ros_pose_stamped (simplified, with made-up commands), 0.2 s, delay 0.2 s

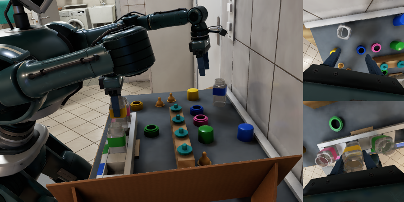R 264 10 141, 0 0 -100, 0 -100 0, 51. L 587 242 180, 11 -5 -99, -36 -93 0, 75. Base. Camera 398 -808 509, -3 92 -39, 100 -1 -8
right_pose: {position: {x: 0.2637, y: 0.0098, z: 0.1409}, orientation: {x: 1.000, y: 0.001, z: 0.000, w: 0.002}}
right_gripper: {position: 0.0513}
left_pose: {position: {x: 0.5874, y: 0.2419, z: 0.1804}, orientation: {x: 0.981, y: -0.184, z: 0.058, w: 0.013}}
left_gripper: {position: 0.0754}
base: {forward: 0.0000, left: 0.0000, turn_left: 0.000}

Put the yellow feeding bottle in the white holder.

right_pose: {position: {x: 0.2642, y: 0.0099, z: 0.1411}, orientation: {x: 1.000, y: 0.001, z: 0.000, w: 0.001}}
right_gripper: {position: 0.0485}
left_pose: {position: {x: 0.6527, y: 0.2659, z: 0.1529}, orientation: {x: 0.974, y: -0.215, z: 0.071, w: 0.017}}
base: {forward: -0.0001, left: -0.0001, turn_left: 0.000}
